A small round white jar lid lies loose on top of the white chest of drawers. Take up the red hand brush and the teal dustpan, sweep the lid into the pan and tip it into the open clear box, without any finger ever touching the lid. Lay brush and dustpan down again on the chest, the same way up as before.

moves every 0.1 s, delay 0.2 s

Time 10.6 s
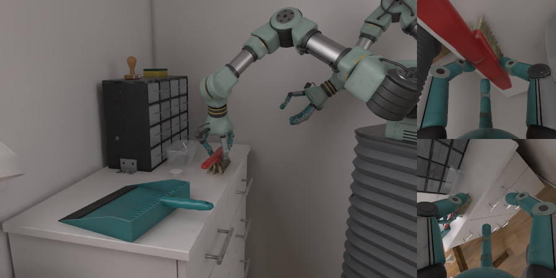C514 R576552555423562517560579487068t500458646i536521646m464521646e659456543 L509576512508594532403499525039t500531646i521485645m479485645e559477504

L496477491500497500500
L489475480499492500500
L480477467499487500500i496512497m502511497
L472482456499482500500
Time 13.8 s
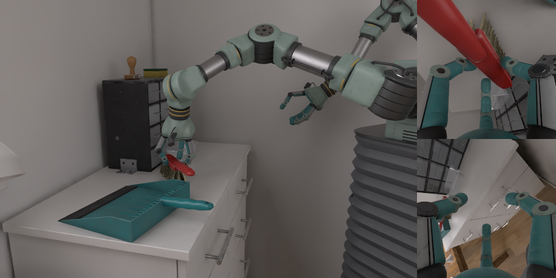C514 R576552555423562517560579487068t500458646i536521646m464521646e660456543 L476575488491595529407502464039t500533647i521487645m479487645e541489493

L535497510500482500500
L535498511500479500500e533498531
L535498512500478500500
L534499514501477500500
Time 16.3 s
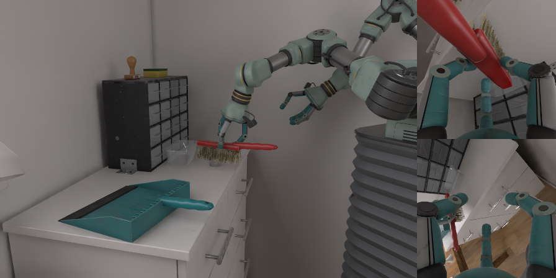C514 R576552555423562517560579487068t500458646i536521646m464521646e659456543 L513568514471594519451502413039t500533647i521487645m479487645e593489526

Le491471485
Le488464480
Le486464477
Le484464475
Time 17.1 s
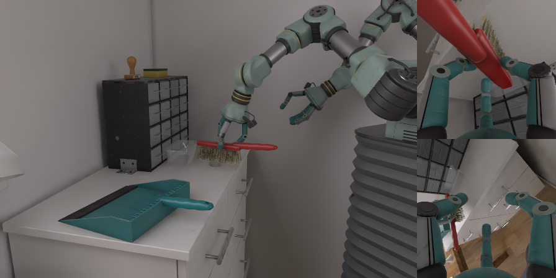C514 R576552555423562517560579487068t500458646i536521646m464521646e659455543 L513568514471594519451502413039t500533647i521487645m479487645e587472516

L507498533e515513514
L509498544500499500500e521520519
L509498550e522524521
L509498553e518522518
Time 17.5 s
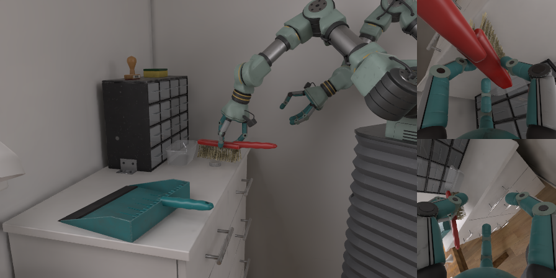C514 R576552555423562517560579487068t500458646i536521646m464521646e659455543 L514568519471594519451502413039t500533647i521487645m479487645e587469514

L508499554e511517513
L508502555e506518512
L506504557e502522512
L504507556e501529515
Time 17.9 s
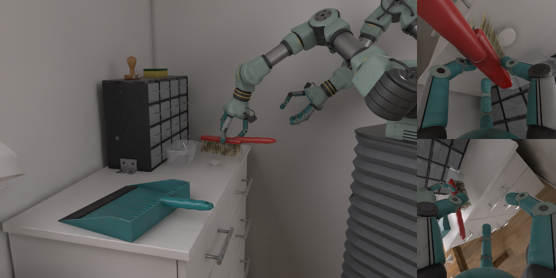C514 R576552555423562517560579487068t500458646i536521646m464521646e659455543 L516568537471594518452502412039t500533647i521487645m479487645e594476520

L503509553e498533515
L502512541500499501500e497532514
L502513528
L502512515
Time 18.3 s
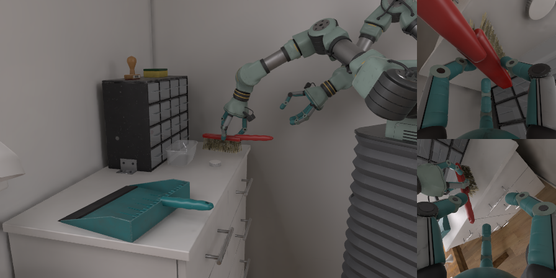C514 R576552555423562517560579487068t500458646i536521646m464521646e659455543 L517571555472594518452502412039t500533647i521487645m479487645e595483524

L501509506
L501506501501500500500
hold
hold
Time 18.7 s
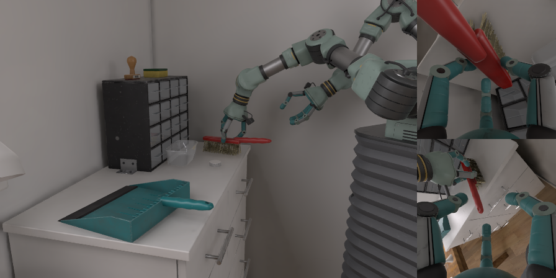C514 R576552555423562517560579487068t500458646i536521646m464521646e659455543 L518576563471594518453502412039t500533647i521487645m479487645e594490527

hold
Li496509497m501509498
Lt500492498i498505499m501504499
Lt500501500i501500500m499500500
Lt500502500i502500500m498499500
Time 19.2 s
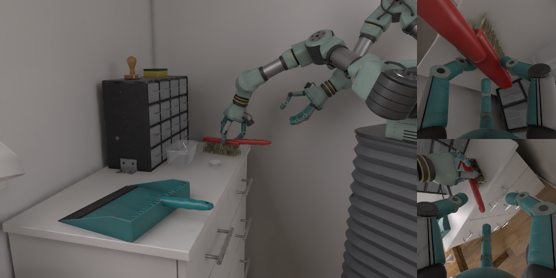C514 R576552555423562517560579487068t500458646i536521646m464521646e659455543 L518576563471594518453502412039t500533647i521487645m479487645e594490527

Lt500503500i503499500m497499500
Lt500503500i504499500m496498500
L501499499t500508500i511495501m490494501
L501499499t500508500i512494501m487493501
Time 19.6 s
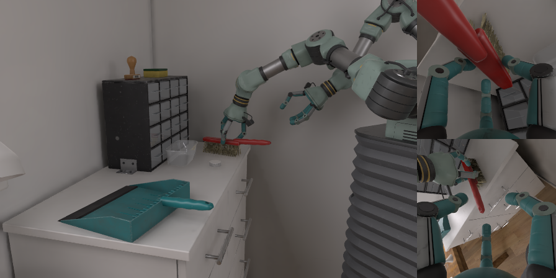C514 R576552555423562517560579487068t500458646i536521646m464521646e659455543 L518576563471594518453502412045t500536647i523485645m477486645e594490527

Lt500504500i510494501
hold
Lt500499500i502499500
L501496500t500503500i504498500m495498501
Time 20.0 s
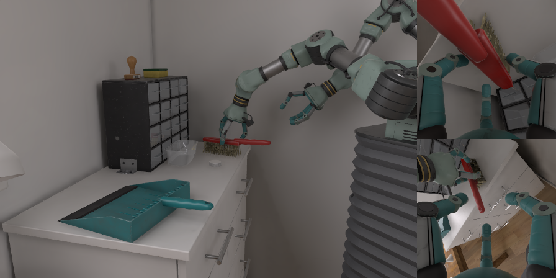C514 R576552555423562517560579487068t500458646i536521646m464521646e659455543 L518577563471594518453502412067t500544647i535479647m465479646e594490527

L502491500
L502480501
L503468501t500499500i499501500m501500500e501486495
L500458497499501500500t500497499i497502499m503502499e499479491
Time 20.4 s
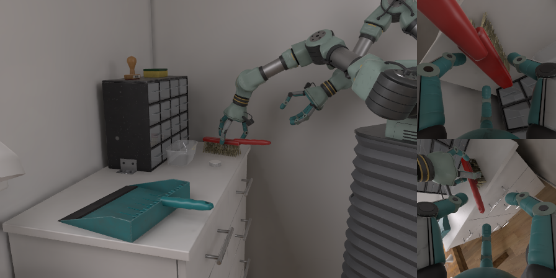C514 R576552555423562517560579487068t500458646i536521646m464521646e659455543 L518575563471594518453502412075t500546647i539478647m461477647e594490527

L496455489498503500500t500492498i491505498m509505498
L488457476495506500500t500497500i497502500m503502500
L480463463492509501500t500492499i491505499m509505499
L474469452489513502500t500502501i503498501m497498501
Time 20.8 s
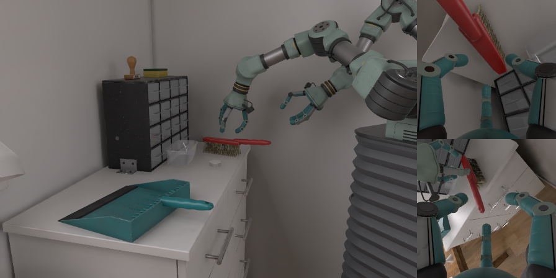C514 R576552555423562517560579487068t500458646i536521646m464521646e659455543 L517563562471594518451501413064t500541646i534480645m466480646e595483524

L470475445487516503500
L470479442486517504500m495497501e476479481
L470483441486518505500e477481481
Re502504508 L477487452488515505500e483486485
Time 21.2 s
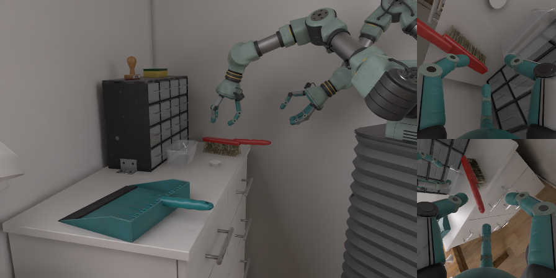C514 R576552555423562517560579487068t500458646i536521646m464521646e659456543 L508553547471595510439490421066t500541647i535480646m465480647e590475519

Re507508517 L487493470e489494492
Re512512525
Re515515530
Re516517531
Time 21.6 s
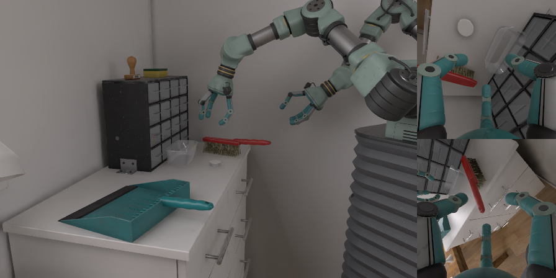C514 R576552554423562517560579487068t500458646i536521646m464521646e660456544 L501550532468595504428478434068t500542647i536479646m464479647e584469513

Re516519531
Re515521531 L501498499
Re515523531
R501498499e515526532
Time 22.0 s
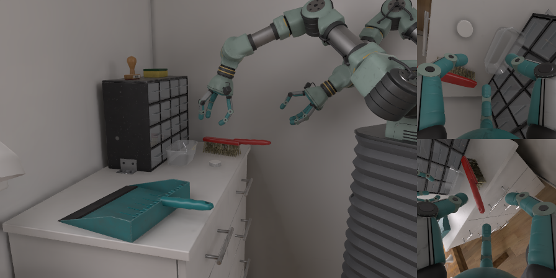C514 R576552555423562517560579487068t500458646i536521646m464521646e665461553 L501550532468595503428478434068t500542647i536479646m464479647e584469513

Re516530533
Re516535534
R503500508500500500500 L505499509
R504499509 L504498506
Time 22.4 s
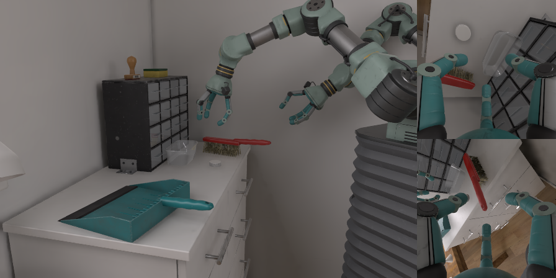C514 R575551552423562517561579488068t500458646i536521646m464521646e669466561 L500549529468595504428478434068t500542647i536479646m464479647e584469512

hold
R504498508499500501500
hold
R503501504499500500500
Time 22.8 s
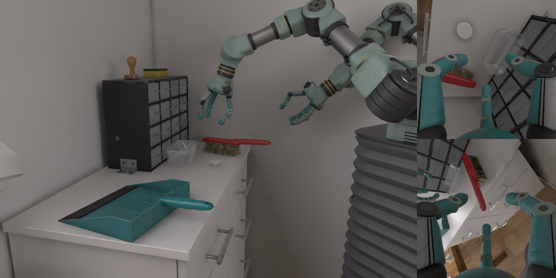C514 R575551552424562517561578489068t500458646i536521646m464521646e669466561 L501549531468595504428478434068t500542647i536479646m464479647e585469513

R503501505
hold
L501500505
Re493494492
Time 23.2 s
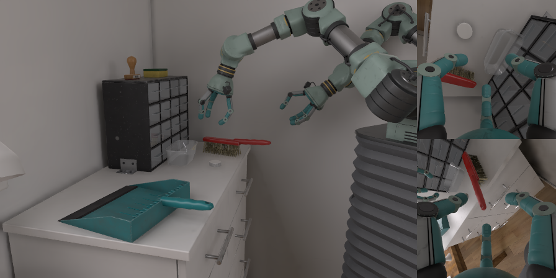C514 R575552551424563517562578489068t500458646i536521646m464521646e669466561 L501549531467594504428478434068t500542647i536479646m464479647e585469513

R502499506e492492489
Re492491487
R500500501e495499496
hold
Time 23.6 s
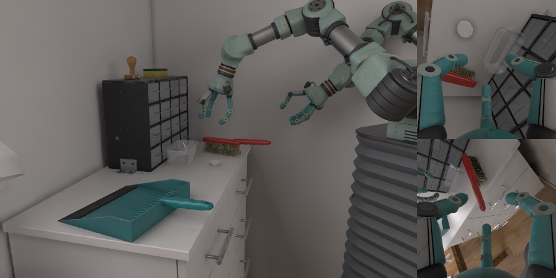C514 R576552553424562517561578488068t500458646i536521646m464521646e668465560 L501549532467594503428478434068t500542647i536479646m464479647e585469513

hold
R498500497 L498498493499501501500
R497500497 L496497488497503502500
R493500495 L491495476495507503500
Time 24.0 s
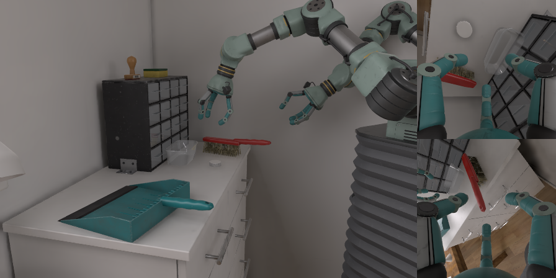C514 R575552553424562517561578488068t500458646i536521646m464521646e667464559 L500549532468595503428478434068t500542647i536479646m464479647e584469513

R491500493500500501500 L486494465493511505500
R487500490 L482492452491514507500
R484501488 L479492444489516508500
R481501488501501501500 L479492440488516509500
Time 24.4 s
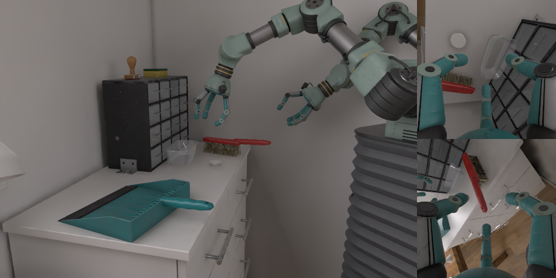C514 R572552552424562517561578488068t500458646i536521646m464521646e665464557 L497548524464593501424471442068t500542647i536479646m464479647e582466511

R481502488 L480494438489516510500e482478470
R481502489500501502500 L483496438490516511500e480475462
R482502490 L485498436491516512500
R482502492500501502500 L488501436492517512500
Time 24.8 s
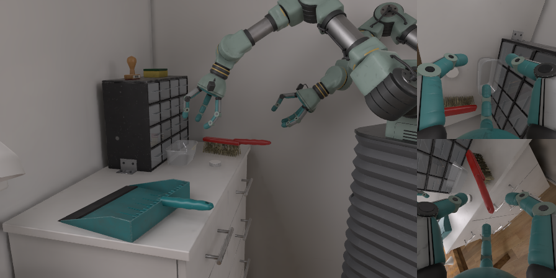C514 R566553548423562518560579488068t500458646i536521646m464521646e659466554 L489546504454589497419457461068t500542647i536479646m464479647e578460503

R483503494 L490502435493516512500
R483504497 L492504435494516511500
R484505499 L494505436495516511500
R484506501500500501500 L497505438496516511500
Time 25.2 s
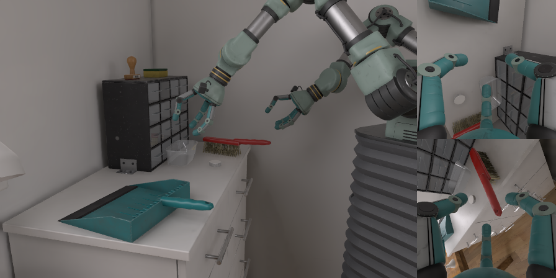C514 R560555545422560518559580487068t500458646i536521646m464521646e653468552 L484547483443582499420444480068t500542647i536479646m464479647e570450483

R485506502e489517504 L499505441497515510500
R485506503500501502500e490519507 L501506444498514510500
R485506503e490519506 L502507448498513509500e483509425
R485506503e489518504 L503509451499513508500e487511439
